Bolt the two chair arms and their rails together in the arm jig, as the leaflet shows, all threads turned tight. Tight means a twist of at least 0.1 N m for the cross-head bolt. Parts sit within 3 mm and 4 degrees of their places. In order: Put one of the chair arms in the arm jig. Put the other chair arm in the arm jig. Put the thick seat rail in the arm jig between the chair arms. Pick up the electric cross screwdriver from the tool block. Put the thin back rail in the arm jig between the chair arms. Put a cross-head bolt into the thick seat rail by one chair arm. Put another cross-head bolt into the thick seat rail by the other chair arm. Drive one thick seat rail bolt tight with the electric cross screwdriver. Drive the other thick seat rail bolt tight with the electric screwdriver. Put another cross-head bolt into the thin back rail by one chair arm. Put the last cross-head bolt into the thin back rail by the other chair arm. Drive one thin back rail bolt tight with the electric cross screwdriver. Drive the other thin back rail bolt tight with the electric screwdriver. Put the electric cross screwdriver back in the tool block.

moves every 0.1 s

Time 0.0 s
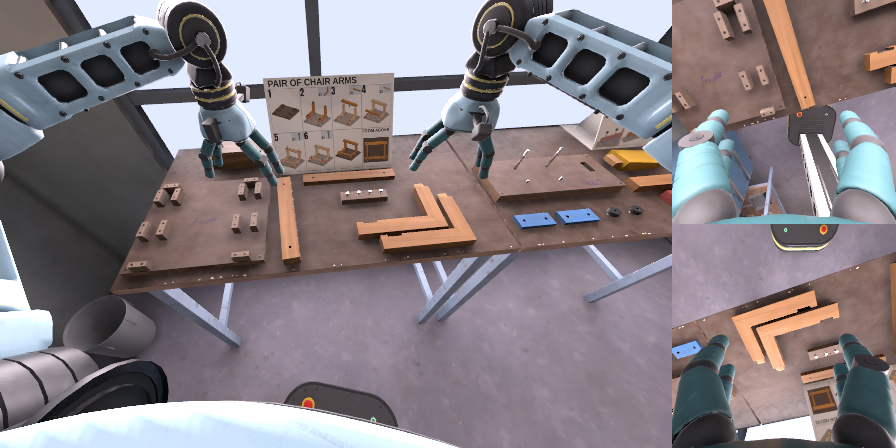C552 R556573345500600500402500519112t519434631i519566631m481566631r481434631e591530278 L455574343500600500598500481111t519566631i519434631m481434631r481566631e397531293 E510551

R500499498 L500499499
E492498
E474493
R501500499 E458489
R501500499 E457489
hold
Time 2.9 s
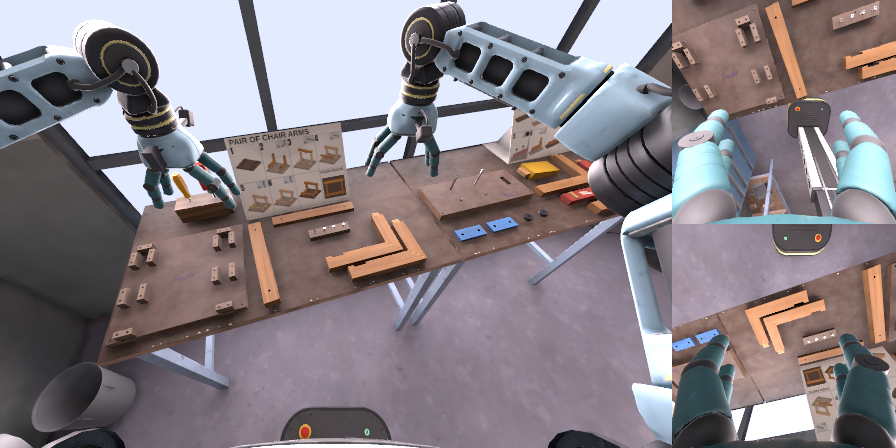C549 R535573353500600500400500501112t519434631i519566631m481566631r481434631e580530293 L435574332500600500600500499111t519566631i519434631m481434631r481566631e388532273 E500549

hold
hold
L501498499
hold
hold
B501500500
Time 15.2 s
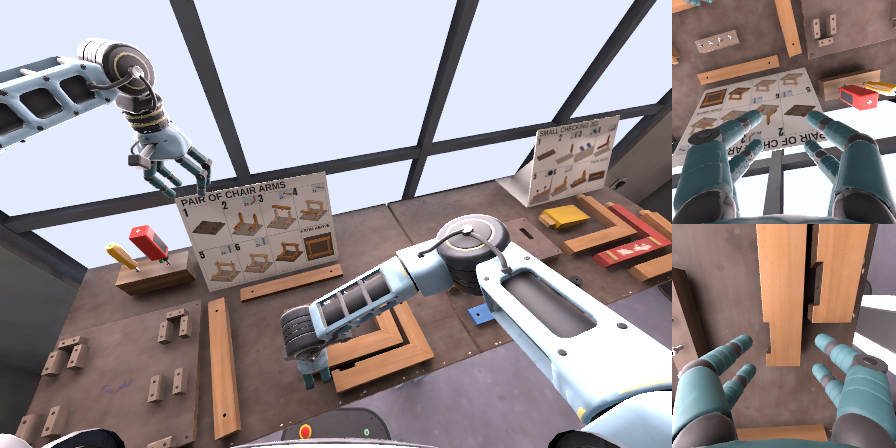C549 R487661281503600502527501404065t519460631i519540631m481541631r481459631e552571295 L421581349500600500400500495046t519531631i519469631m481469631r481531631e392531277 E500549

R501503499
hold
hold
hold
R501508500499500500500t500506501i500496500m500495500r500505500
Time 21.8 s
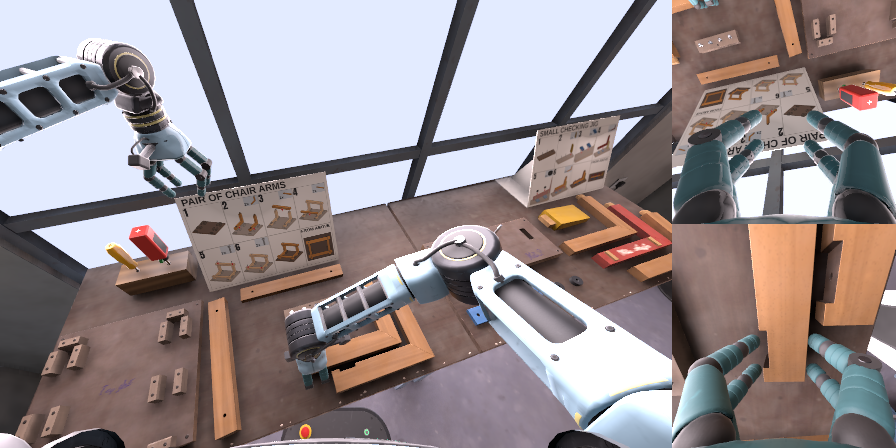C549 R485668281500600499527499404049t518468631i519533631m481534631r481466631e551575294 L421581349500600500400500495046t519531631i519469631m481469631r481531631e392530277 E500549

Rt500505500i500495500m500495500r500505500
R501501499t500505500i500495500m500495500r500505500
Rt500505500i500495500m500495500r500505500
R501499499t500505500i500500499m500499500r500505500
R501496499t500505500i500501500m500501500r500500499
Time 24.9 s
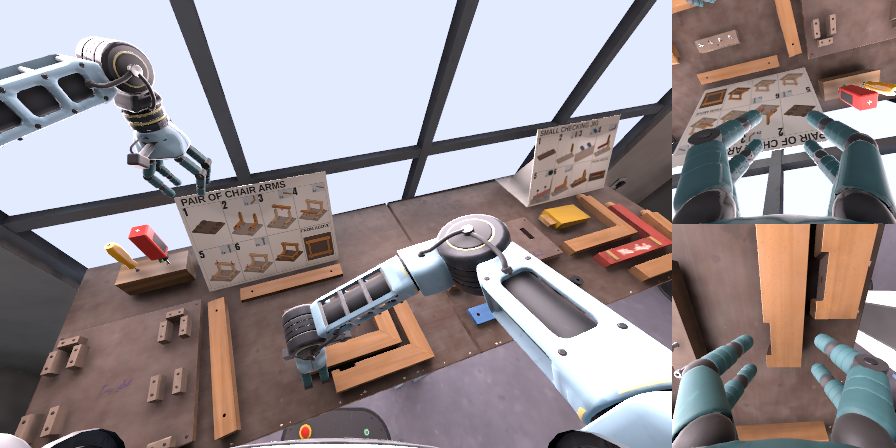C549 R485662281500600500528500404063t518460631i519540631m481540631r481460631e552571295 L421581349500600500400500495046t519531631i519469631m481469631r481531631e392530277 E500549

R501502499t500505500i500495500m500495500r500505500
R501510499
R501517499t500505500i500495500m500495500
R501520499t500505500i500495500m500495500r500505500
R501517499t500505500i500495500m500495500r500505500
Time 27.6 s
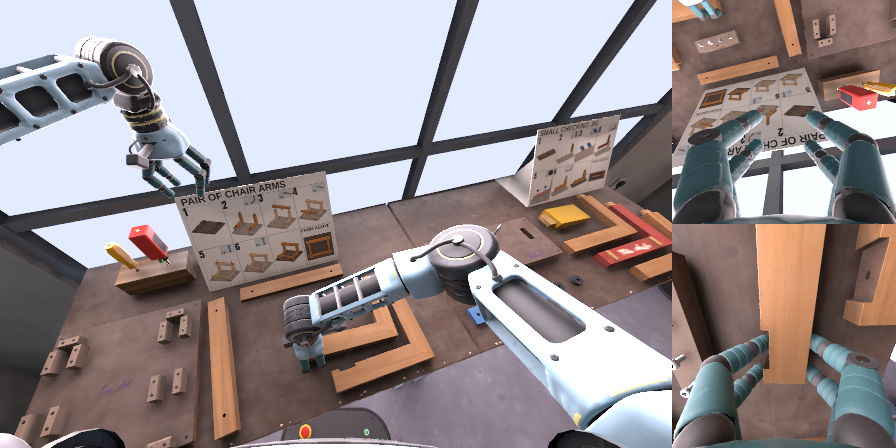C549 R483669289500600500527500404036t518480630i519531631m481530631r481471631e549575294 L421581348500600500400500495046t519531631i519469631m481469631r481531631e392530277 E500549

R501492499t500489500i500507500m500507500r500493500
R502484500t500478500i500516499m500516499r500484499
R508473503t500482501i500511500m500511500r500488500
R517465506500501500500t500490500i500504500m500505500r500494500
R530466507500502500500t500498500i500498500e533474510
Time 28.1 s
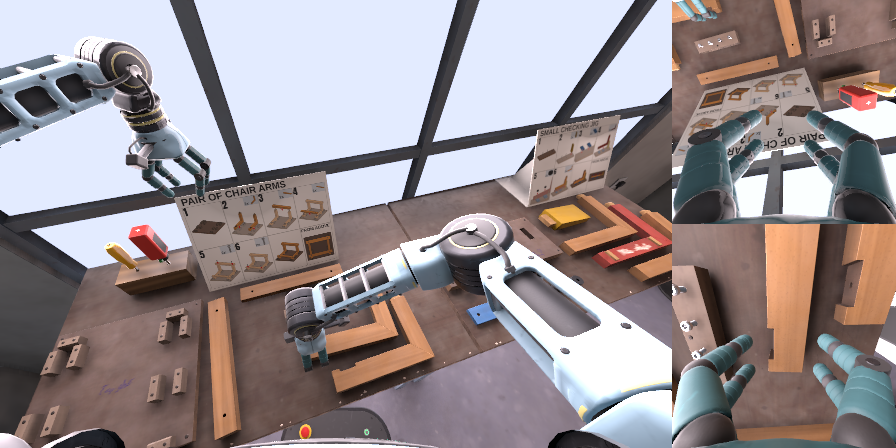C549 R486661290500600500527500404067t518460631i519543631m481541631r481459631e553571296 L421581348500600500400500495046t519531631i519469631m481469631r481531631e392530277 E500549

R541474507500504500500r500501500e539475508
R540491505m500499500r500501500
R533506503500503500500
R521516502
R511518500
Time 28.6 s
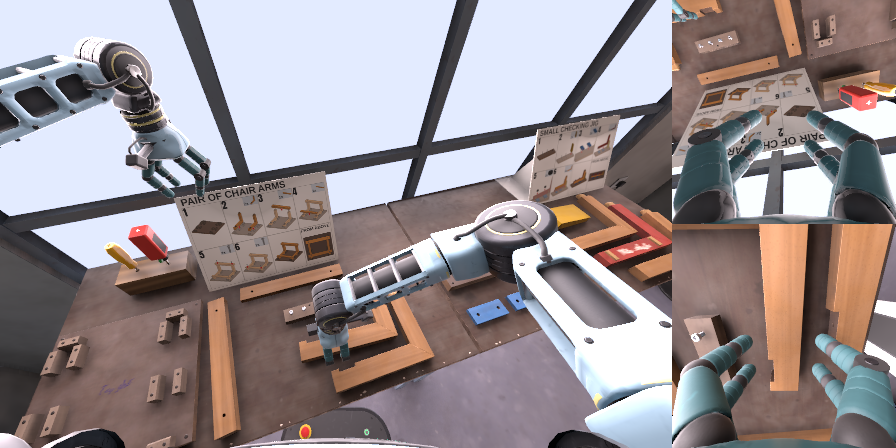C549 R497658292499600501523501403065t518460631i519541631m481541631r481459631e564566297 L420581348500600500400500495046t519531631i519469631m481469631r481531631e391530277 E500549

R505513500
hold
hold
hold
hold
hold
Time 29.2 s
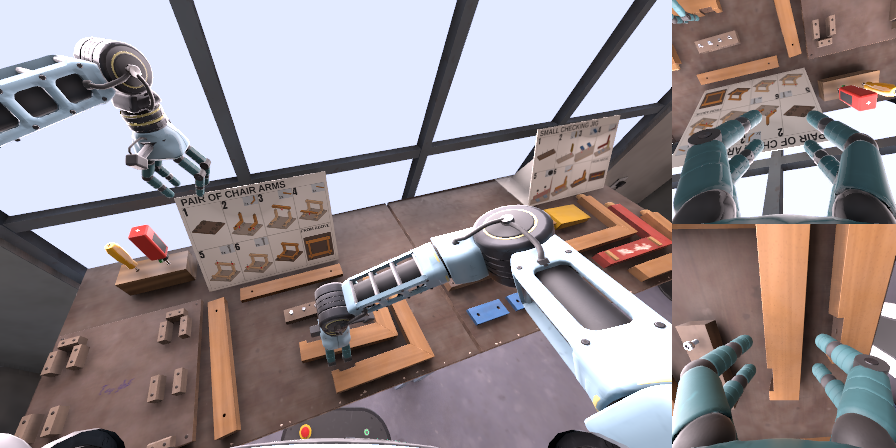C549 R498662292499600500523501403065t518460631i519541631m481541631r481459631e564568297 L420581348500600500400500495046t519531631i519469631m481469631r481531631e392530277 E500549

R500508499499501499500t500505500i500495500m500495500r500505500
R500516499
R501521499t500505500i500495500m500495500r500505500
R501519499t500505500i500495500m500495500r500505500
R501513498t500505500i500495500m500495500r500505500
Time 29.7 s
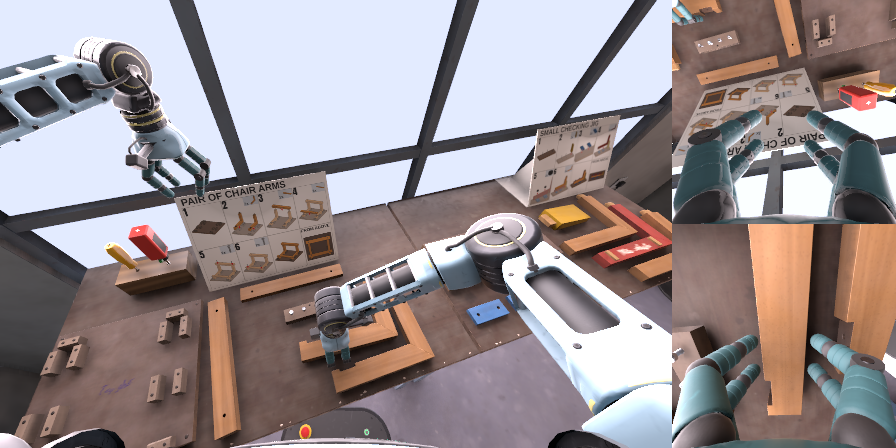C549 R499668292501600499522499402052t518466631i519535631m481535631r481465631e563571296 L420581348500600500400500495046t519531631i519469631m481469631r481531631e392530277 E500549

R501507499t500505500i500495500m500495500r500505500
Rt500505500i500495500m500495500r500505500
Rt500505500i500495500m500495500r500505500
Rt501500500i500495500m500495500r500505500
R501499499t500499500i500495500m500498500r500505500
R501495499t500507499i500490498m500490498r500510498
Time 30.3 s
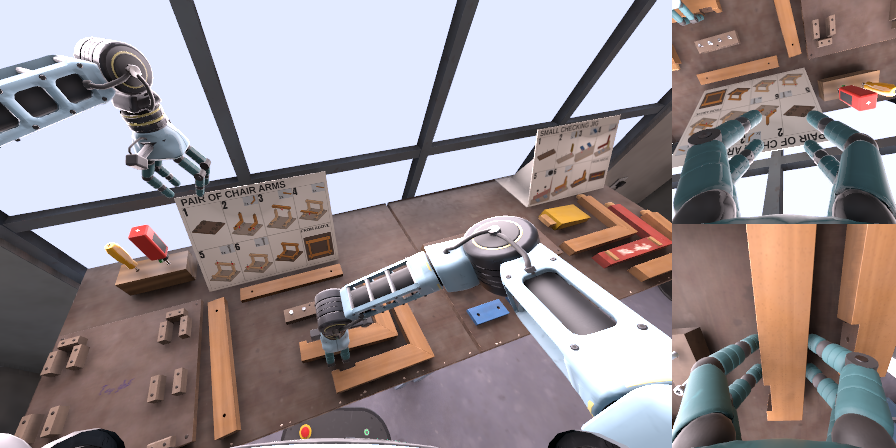C549 R498669292500600499522499402043t519470631i519529631m481529631r481471631e562572295 L420581348500600500400500495046t519531631i519469631m481469631r481531631e392530277 E500549

R501490499t500522493i500471489m500470489r500530489
R501480499t500533486i500456476m500455476r500545476
R500471499t500534484i500452471m500452471r500548471
R500463500r500547472
R500460499
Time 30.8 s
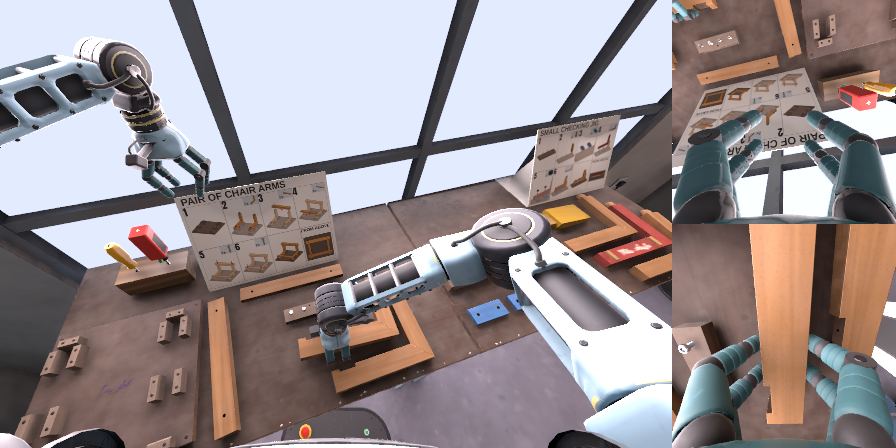C549 R498662292500600499522499402038t519473630i519527631m481527631r481473631e565568296 L420581348500600500400500495046t519531631i519469631m481469631r481531631e392530277 E500549

R501464499
R501473499
R501483498
hold
hold
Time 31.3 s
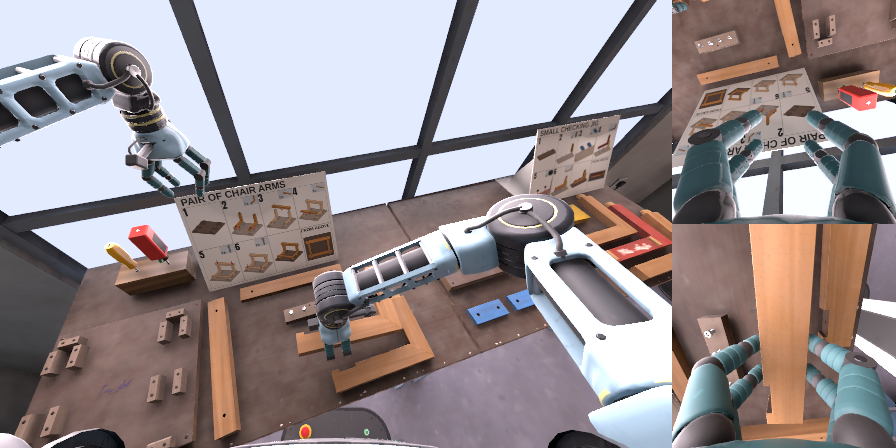C549 R498652292500600499522499402038t519473630i519527631m481527631r481473631e567563297 L420581348500600500400500495046t519531631i519469631m481469631r481531631e392530277 E500549

R501498499
hold
hold
R500491502501497502500
R499481506501494506500e512486501
R497463514502487515500
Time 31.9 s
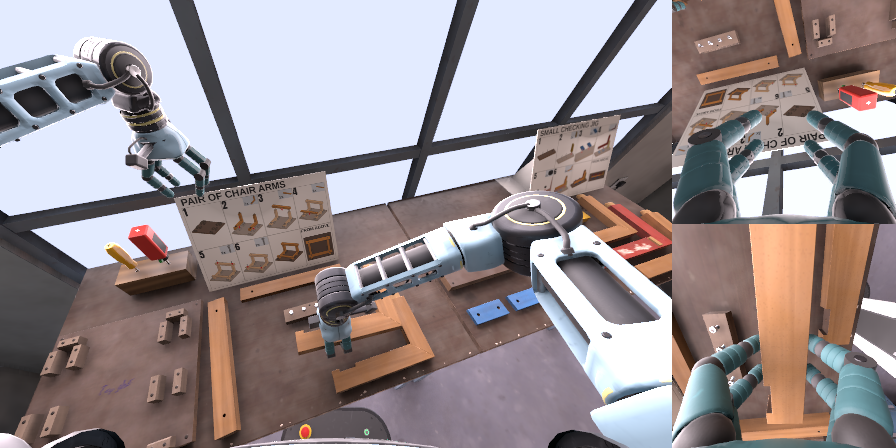C549 R498649293496600499525500403038t519473630i519527631m481527631r481473631e568562297 L420581348500600500400500495046t519531631i519469631m481469631r481531631e392530277 E500549

R494447521503480523500
R488435527506473531500
R483431531509469536500
R478433533513469538500
R474439533516470539500
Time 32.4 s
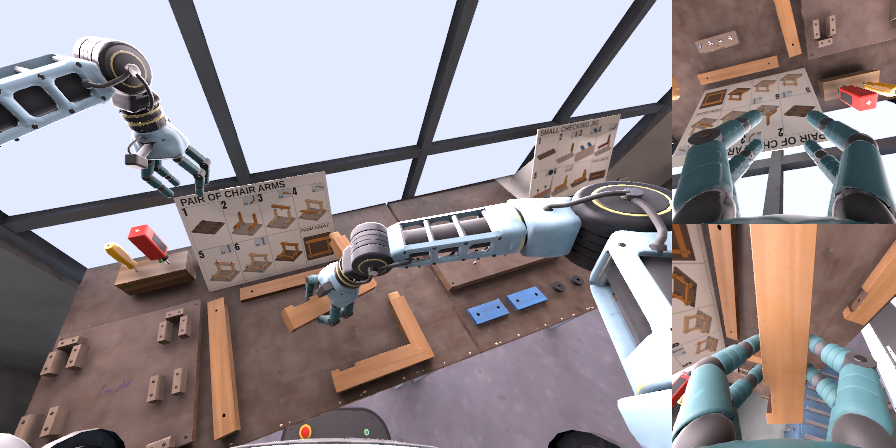C549 R492628302460592499550521416038t519474630i519527631m481527631r481473631e586554293 L420580348500600500400500495046t519531631i519469631m481469631r481531631e391530277 E500549

R471447532519473538500
R470454530520476537500 L501499498
R469460528521480535500 L502496492
R469464527522483533500 L505492485
R469468526522486532500 L517485476
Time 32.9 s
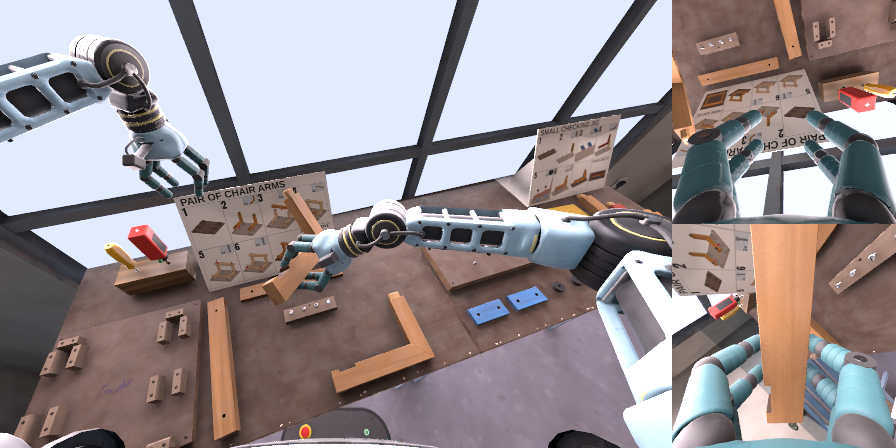C549 R478609314421561498552567447038t519474630i519528631m481527631r481473631e593561288 L421579346500600500400500495046t519531631i519469631m481469631r481531631e391530275 E500549

R468471524523488531500 L531479471
R467473523523490531500 L548476476
R465475523524491531500 L560478487
R464478523524493530500 L561488506
R462481522524495530500 L556500520
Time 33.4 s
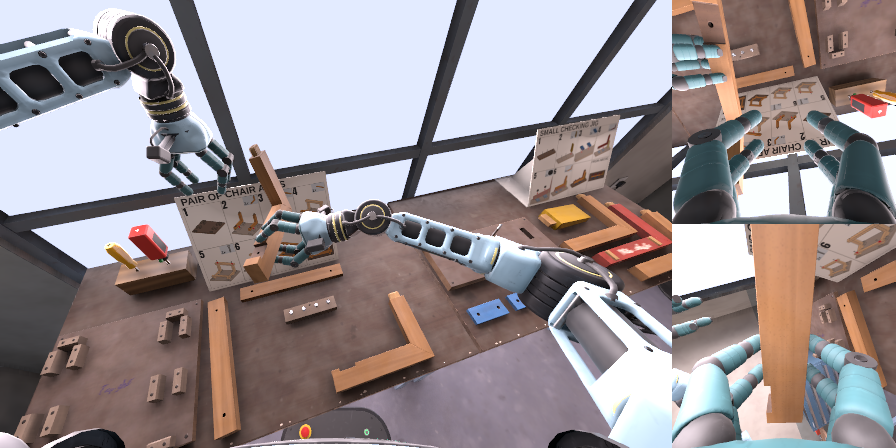C549 R464598324404527498526594478038t519474630i519528631m481527631r481473631e585580286 L439572341500600500400500495046t519531631i519469631m481469631r481531631e394526277 E500549

R462486520522498527500 L541517524
R464491515519499523500t500531486i500452470 L528529521
R469496509514501517500 L515531512e514507514
R475499504509501512500 L507526505
R484501500 L503517500
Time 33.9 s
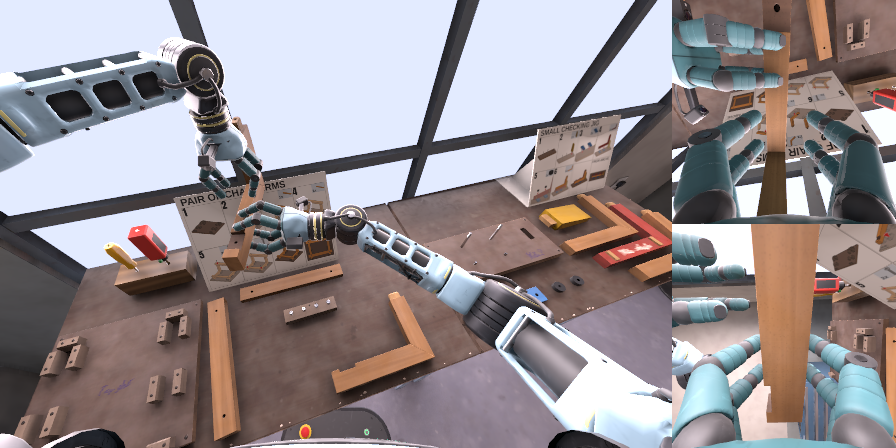C549 R452595329400502499502600498038t519474630i519528631m481527631r481473631e568595281 L448582347500600499400500495046t519531631i519469631m481469631r481531631e403527285 E500549

L502508499
hold
hold
hold
hold
R501498498502500501500
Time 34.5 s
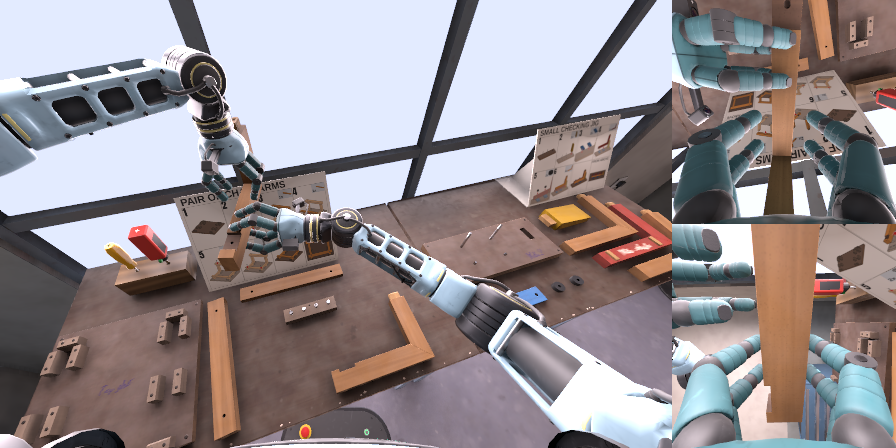C549 R450596329400500500500600499038t519474630i519528631m481527631r481473631e564596280 L448584348500600500400500495046t519531631i519469631m481469631r481531631e403528285 E500549

hold
L501504499t500495500i500505500m500505500r500495500
L502512500499502501500
R501499499 L502520501499502502500t500495500i500505500m500505500r500495500
L502523501498502502500t500495500i500506500m500506500r500494500
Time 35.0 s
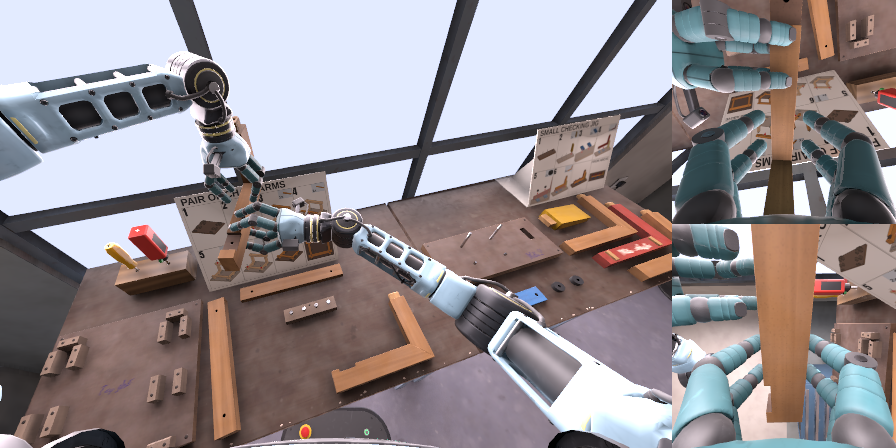C549 R450595329400499500499600500038t519474630i519528631m481527631r481473631e564597280 L448586348500600499400500496037t519527631i519473631m481473631r481527631e403529286 E500549

L502522500t500495500i500506500m500506500r500495500
L502519499t500495500i500506500m500506500r500494500
L501514498t500494500i500506500m500506500r500494500
L501508498t500494500i500506500m500506500r500494500
Lt500499499i500502499m500502499r500498499
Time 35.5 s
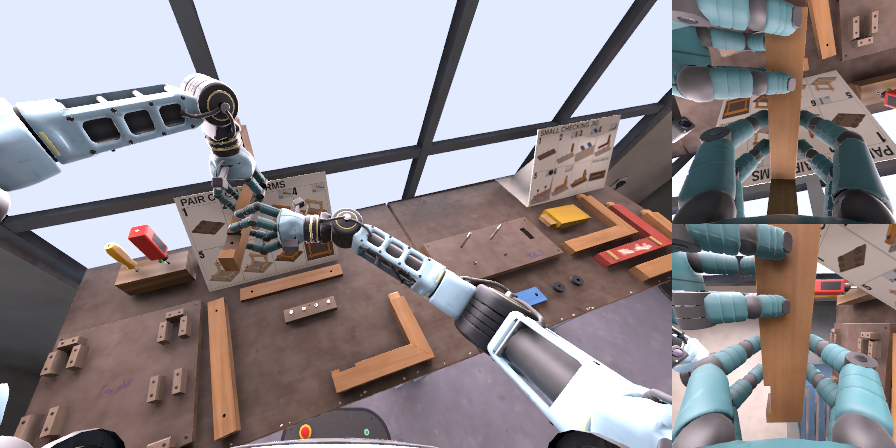C549 R450596329400499500499600500038t519474630i519528631m481527631r481473631e564597280 L448593348499600497400499497025t519521632i519479632m481479632r481521631e404531287 E500549

Lt500487495i500521492m500521492r500480492
Lt500475487i500537478m500538478r500464479
Lt500467481i500546466m500547466r500454467
Lt500468482i500545467r500455468
R501498498501500500500t499516495i501472490m501472490r501527490 Lm500545467
R502498499t500499500i500499500m500501500r500500501 Lt500469483
Rt500498500i500502500m500502500r500498500
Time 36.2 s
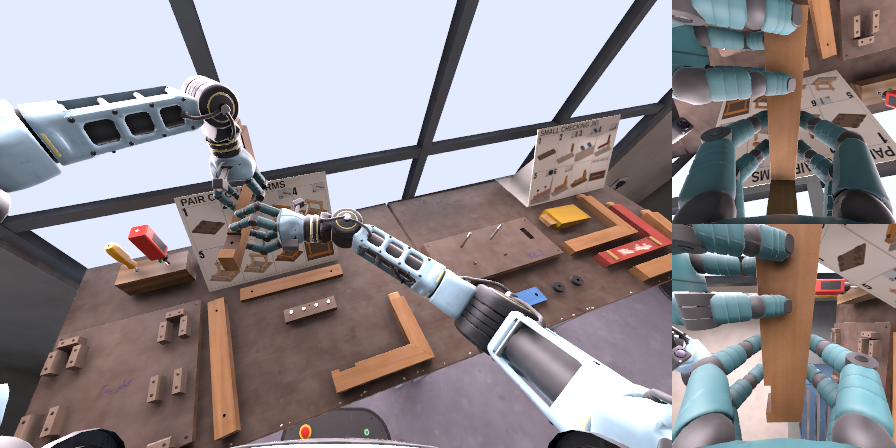C549 R450596329400499500499600499040t519474630i519530631m481529631r481473631e564597280 L448594348499600498400499497020t519518630i519481631m481481631r481518630e404532288 E500549

R503499499t500496500i500503500m500503500r500496500
R507499499t500489501i500508500m500509500r500489500
R515499499t500488501i500510500m500511500r500488500
R526500498500500500500i500509500r500491500
R537501496499500499500i500504500m500504500
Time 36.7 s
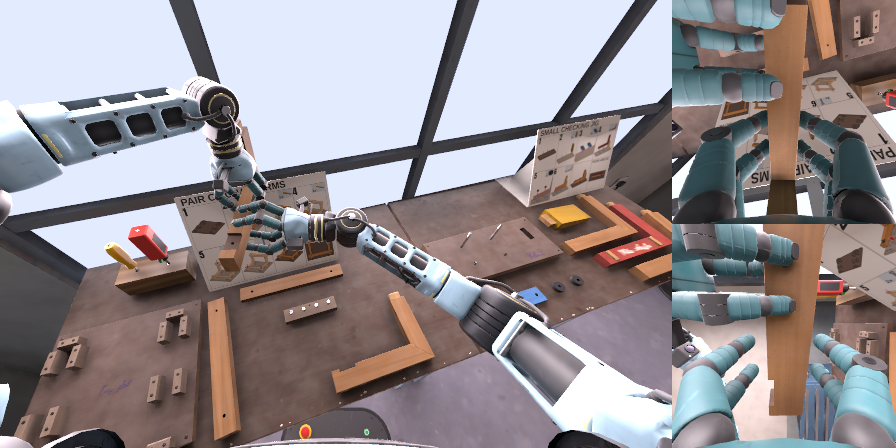C549 R453595330400500500500600500060t519462631i519539631m481538631r481463631e567597279 L448594348499600497400499497020t519518630i519481631m481481631r481518630e404532288 E500549

R547505488496500494500i500500499 L499499495
R555512476490500487500i500499500m500499500 L494501489
R560521463484501480500 L484506477
R565529452479503474500 L470512462500498500500
R567537447476505469500 L457518447500497500500
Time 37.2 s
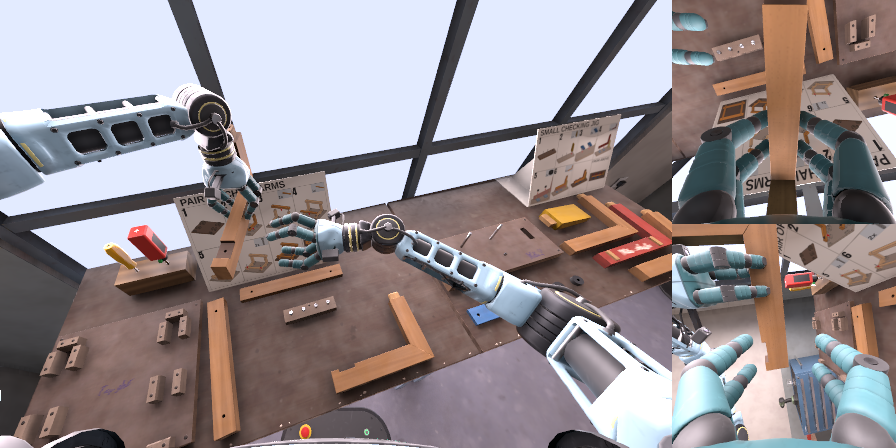C549 R473601321401517501516598486064t519460631i519540631m481540631r481460631e589591275 L444596343498600498400498497020t519518630i519481631m481481631r481518630e398532283 E500549

R568546446474508466500 L445523436500496500500
R566553449474510465500 L437528430499496499500
R563558454474513465500 L432531429498495499500
R556559460476515465500 L429533433498495499500
R549557465478517466500e513479495 L426534437498494499500
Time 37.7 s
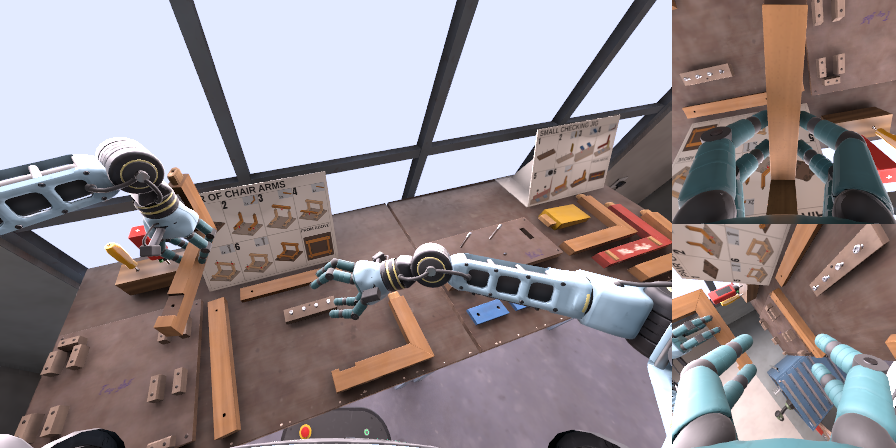C549 R498622303418557501550572452064t519460631i519540631m481540631r481460631e610573269 L420607320500600498400499491020t519518630i519481631m481481631r481518630e377542259 E500549

R541553468480518466500 L422535443498494500500
R534548469482520465500 L418536447498493500500
R529543468483523464500 L415536450498493500500e498533428
R526540466485526462500 L414536450498493500500e504529435
R524538465488529460500 L413534449498493500500e508524443
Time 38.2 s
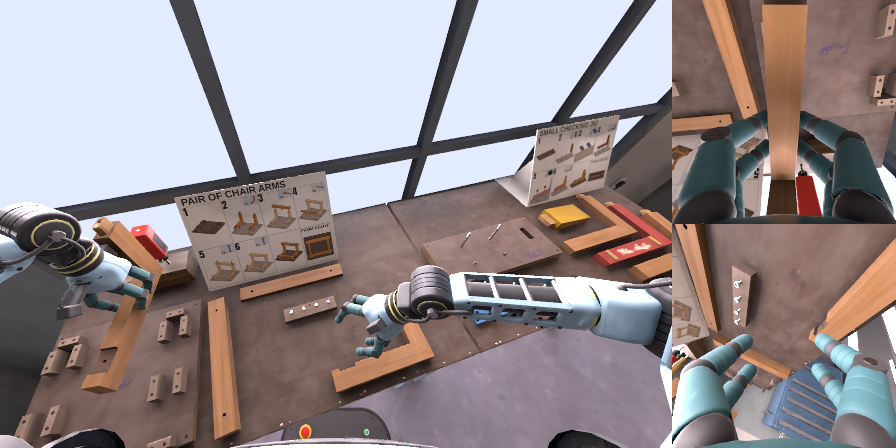C549 R512641290451587499556531423064t519460631i519540631m481540631r481460631e610572270 L389621301502600496402501483020t519518630i519481631m481481631r481518630e372555229 E500549

R522538464491531460500 L414533447498494501500e511520449
R518537467495529463500 L415532444498494501500e511513458
R514537472498525469500 L417531442498495501500e511511465
R510534480499518477500 L420532441498495501500e509509475
R506530488500511486500 L425532442499496501500
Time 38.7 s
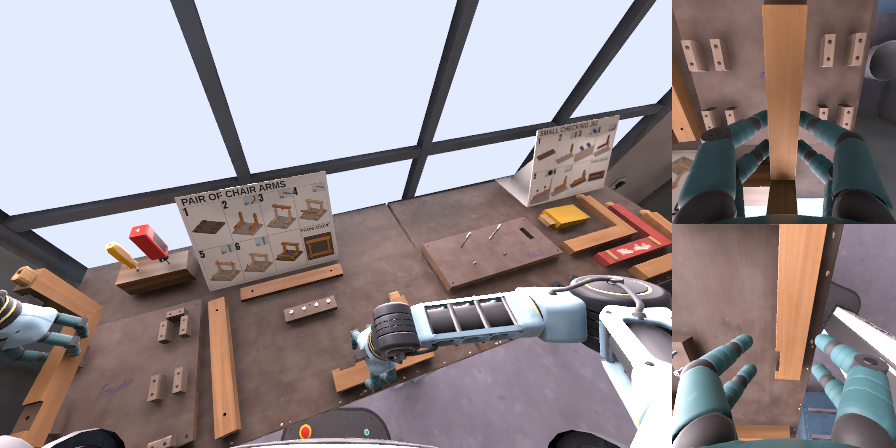C549 R519654279491600500535503406064t519460631i519540631m481540631r481460631e597583277 L360633284503600495403502476020t519518630i519481631m481481631r481518630e376561212 E500549

R504523494 L437534449499496501500
L452534460
L468532473
L482528485e499504507
L491520492
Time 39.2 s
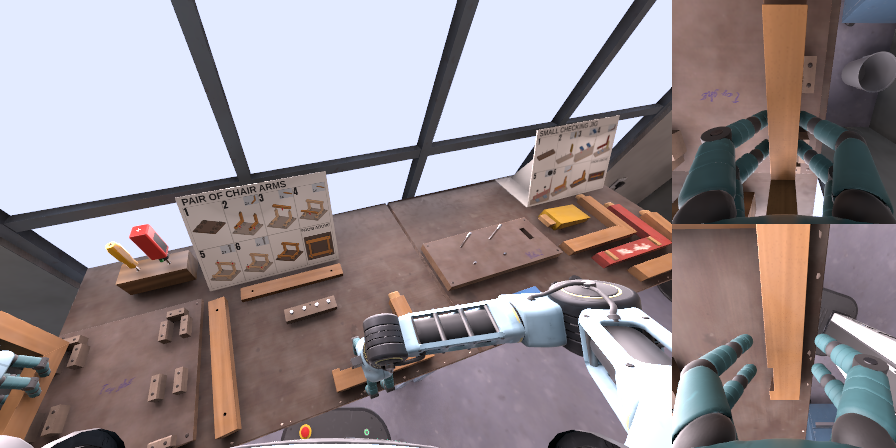C549 R520662277500600500528500404064t519460631i519540631m481540631r481460631e594586278 L339646268504600494404502472020t519518630i519481631m481481631r481518630e376563212 E500549

L497511496
hold
hold
L501499499
R501500499
hold
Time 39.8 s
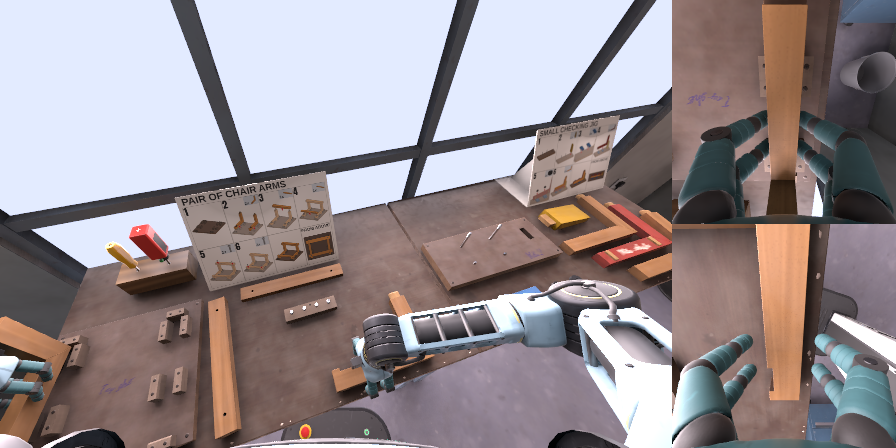C549 R520662277500600500528500404064t519460631i519540631m481540631r481460631e594586278 L338651267503600493404501472020t519518630i519481631m481481631r481518630e376564213 E500549

L500500500
L499504502501499500500
L499509502t500470484i500545467m500545466
L499512501
L499512502501500501500
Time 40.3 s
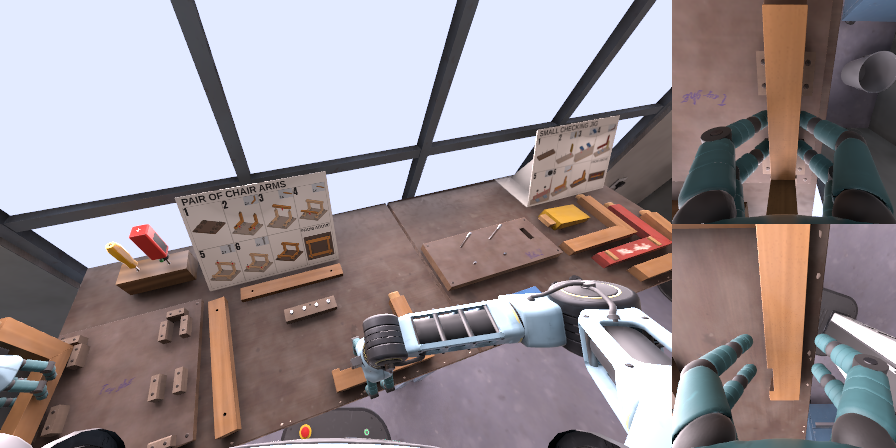C549 R520662277500600500528500404064t519460631i519540631m481540631r481460631e594586278 L337654267503600494404501471020t519518630i519481631m481481631r481518630e376564215 E500549

L499508504
L499507503503500501500
L500509501506500502500
L501510498507500502500
L501510499506500502500e504509493
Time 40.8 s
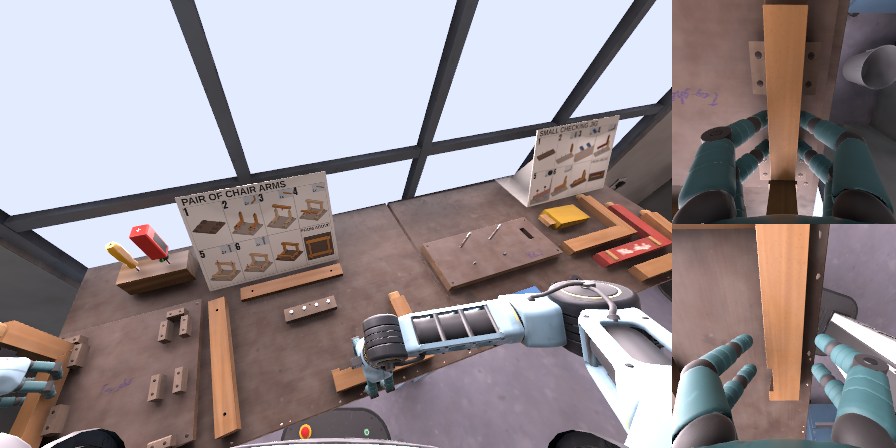C549 R520662277500600500528500404064t519460631i519540631m481540631r481460631e594586278 L336657268502600497404501471020t519518630i519481631m481481631r481518630e376565216 E500549

L501509499
L501508499
hold
L501503500
hold
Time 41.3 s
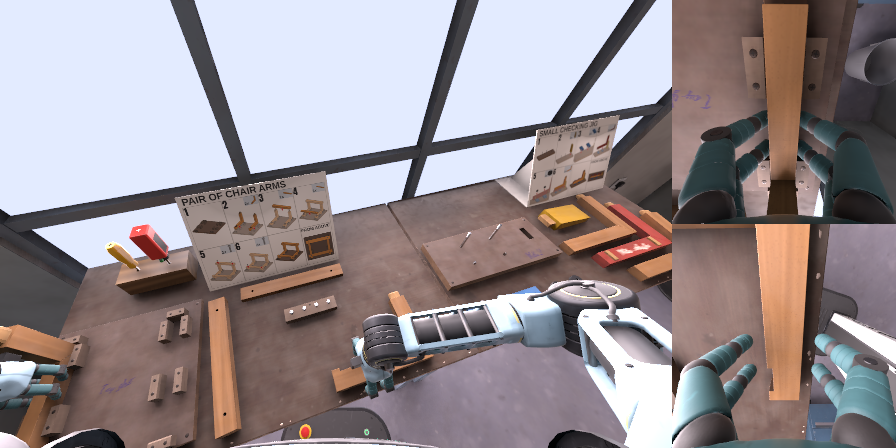C549 R520662277500600500528500404064t519460631i519540631m481540631r481460631e594586278 L337661268501600501404501472020t519518630i519481631m481481631r481518630e376567215 E500549

hold
hold
R500508500t499505500i500495500m500495500r500505500 L501500499t500477489i500537478m500537477r500464479
R500516500500500499500 L501499499t500492497i500514495m500514495r500486495
R500521500t500505500i500495500m500495500r500505500 Lt500501500i500499500m500499500r500501500
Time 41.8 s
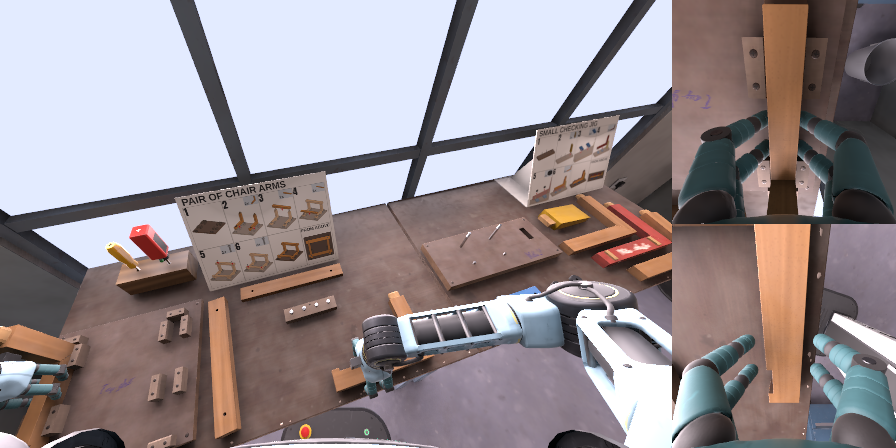C549 R520664277500600500528500404058t518463631i519538631m481537631r481463631e593587278 L336661268501600501404501472021t519519630i519481631m481481631r481519631e376567215 E500549

R501519500t500505500i500495500m500495500r500505500 L501498499t500503500i500497500m500497500r500503500
R501513499500500500500t500505500i500495500m500495500r500505500 L501496499t500504500i500495500m500495500r500505500
Rt500505500i500495500m500495500r500505500 L501493499t500511501i500489500m500489500r500511500
R501503499t500505500i500495500m500495500r500505500 L501488499
Rt500505500i500495500m500495500r500505500 L501484499t500507500i500493500m500493500r500507500
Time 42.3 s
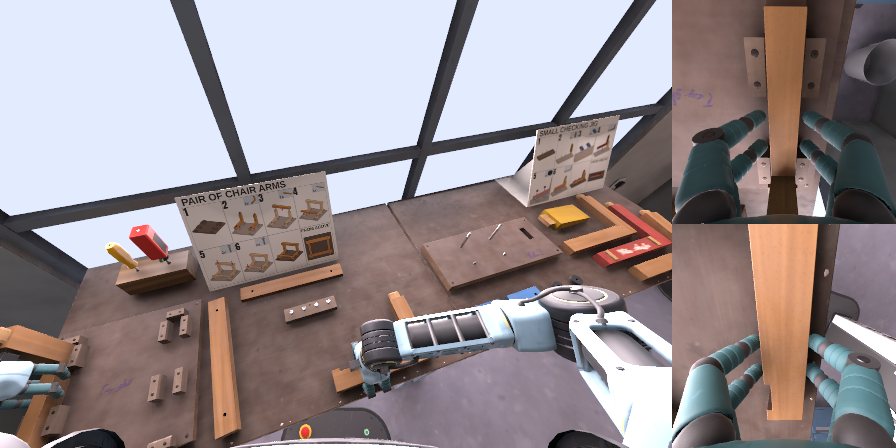C549 R520669277501600500528500404046t518470631i519532631m481531631r481469631e592589277 L337660268500600501404501471037t519527631i519473631m481473631r481527631e376566214 E500549

Rt500505500i500495500m500495500r500505500 L501481499t500502500
R501499499t500499500i500499500m500500499r500501500 L501480499i500499500m500499500
R501496499t500512497i500480495m500480495r500519495 L501482499
R501490499t500525491i500462483m500462483r500537484 L501486499
R501480499t500535483i500451470m500451471r500549471 L501491499
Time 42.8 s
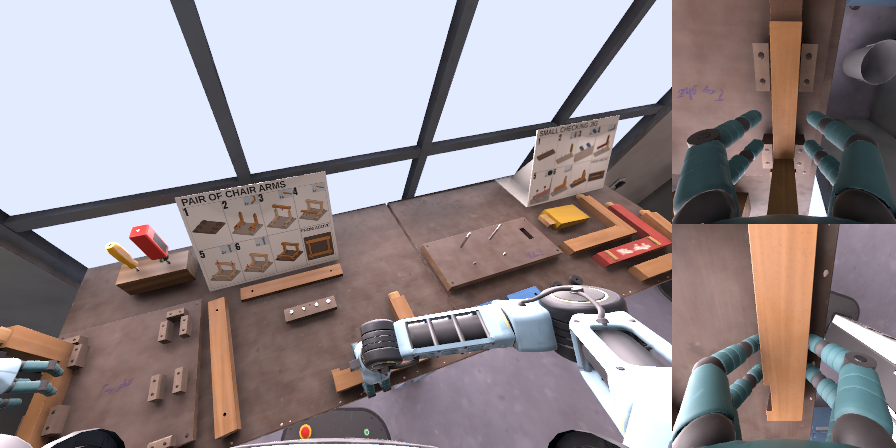C549 R520669277500600500528500404040t519472631i519528631m481528631r481472631e592588277 L337654268500600501404501472046t519531631i519469631m481469631r481531631e377564211 E500549

R501471499t500534484i500452471m500452472
R501464500
R500460500r500547472
R500465499
R501473499
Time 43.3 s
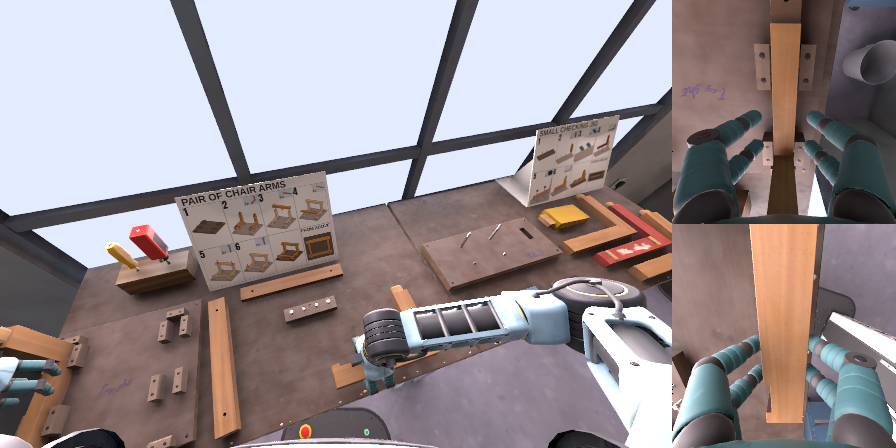C549 R519656277499600500528500404038t519473630i519527631m481527631r481473631e595584278 L337652268501600501404501471046t519531631i519469631m481469631r481531631e377564211 E500549

R501484499
R501491499
hold
hold
hold
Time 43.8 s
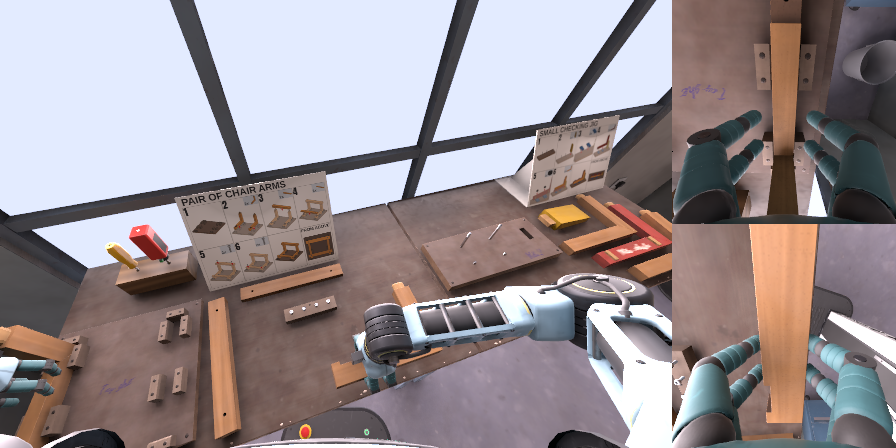C549 R520652277500600499528500404038t519474630i519527631m481527631r481473631e595583279 L337652268500600501404501472046t519531631i519469631m481469631r481531631e377564211 E500549

hold
R498494504501498502500e500494504 L505495495
R494489511501495506500 L511489490
R487478523501489513500 L525476486500501500500e513498469
R480468534502483521500 L538464485500502500500e518495460
R471458544505477528500 L552451494500504500500e518492462
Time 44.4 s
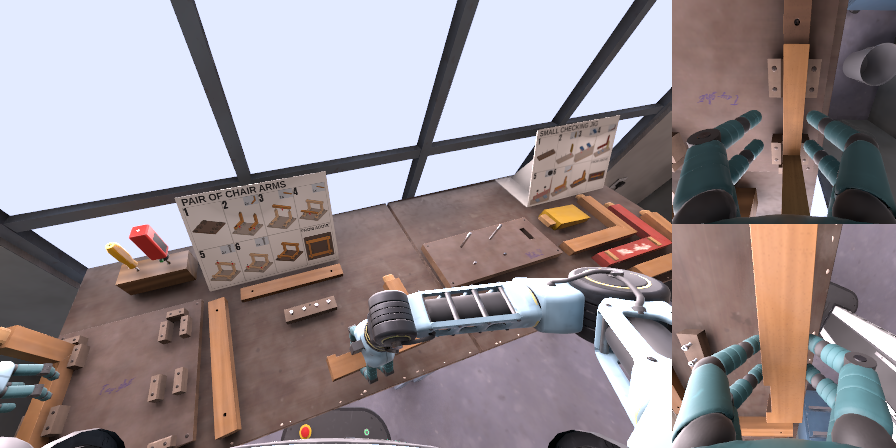C549 R516647283489599499537503407038t519474630i519527631m481527631r481473631e598579279 L342647265500600502404501472046t519531631i519469631m481469631r481531631e380564203 E500549

R463451550508472534500 L561442506500505500500e515490470
R456447551512470538500 L566438522500505500500e506490487
R451446550515471540500 L566439534499505500500e497492502
R447448544518473541500 L566441543499505499500e488494518
R446450540521475541500 L565443548499506499500e481494533
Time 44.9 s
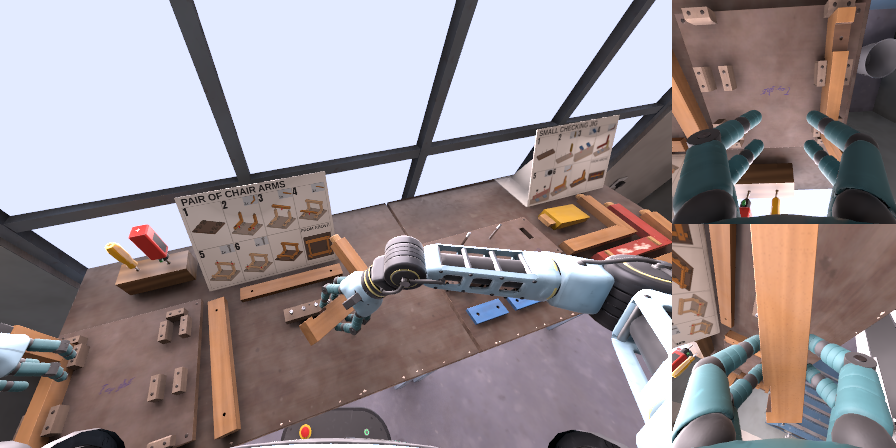C549 R500630299449586498558532425038t519474630i519528631m481527631r481473631e601573280 L363627271499600502403500477046t519531631i519469631m481469631r481531631e382560198 E500549

R445453535523478540500 L564445552499506499500e476492547
R446456532524482538500 L564446554499506499500e474489558
R447460529524485536500 L564447556500505499500e476486568
R449463528524488534500 L564448558500505499500
R450466527524491532500 L564449559500505499500
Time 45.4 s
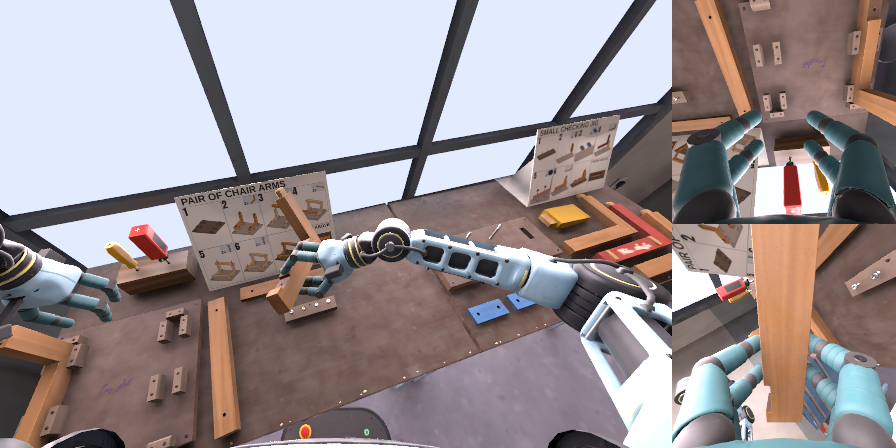C549 R476612313413549497545580460038t519474630i519528631m481527631r481473631e593580281 L389604294500600501401500485046t519531631i519469631m481469631r481531631e373556219 E500549

R451468527523493531500 L564450560500505499500
R453470527522495529500 L565452561500504499500
R455471528521497528500 L566453562500504499500
R460474525519498525500 L568455562500504499500e525462588
R466478522517500521500 L569457562e535462584
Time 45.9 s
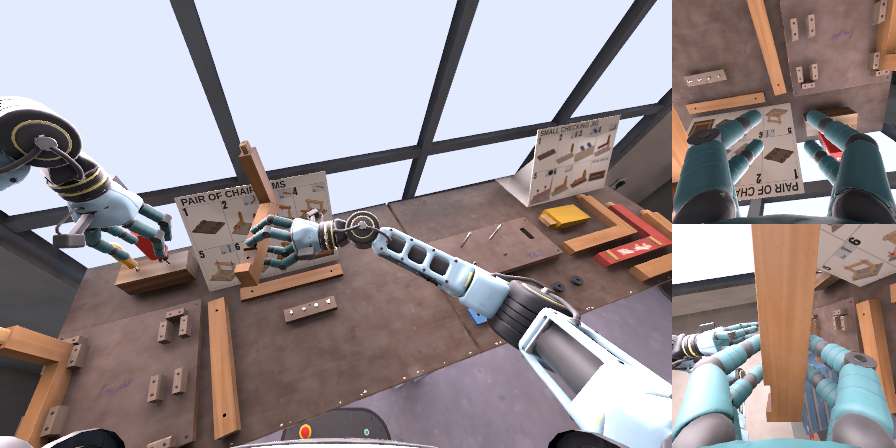C549 R459601323402517498518597486038t519474630i519528631m481527631r481473631e575595280 L411588315500600500401500490046t519531631i519469631m481469631r481531631e375543252 E500549

R475484516513501516500t500532486 L571460562501503499500e544465579
R483488510509501511500 L572465561501503500500e553468574
R490493505 L570475558
L565487552
L551505540502501499500
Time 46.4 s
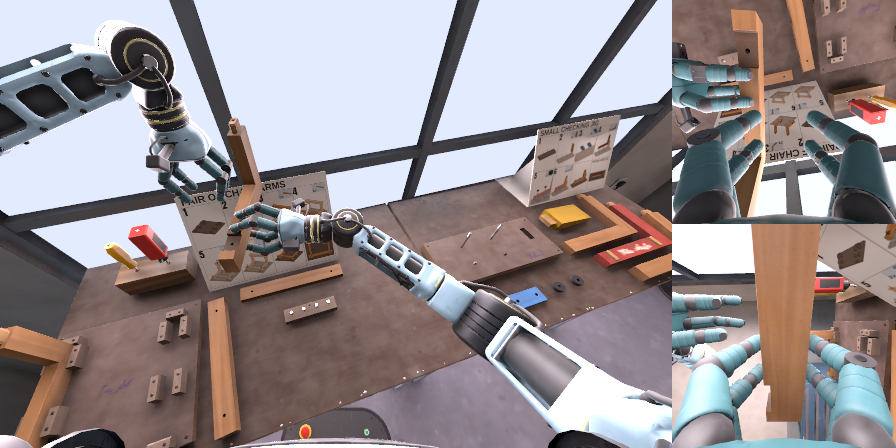C549 R451596329400500499500600499038t519474630i519528631m481527631r481473631e563599278 L439575340500600498400499494046t519531631i519469631m481469631r481531631e394532279 E500549

L537519528502501499500
R500498498502500501500 L522525515
L511524507
L505516502
hold
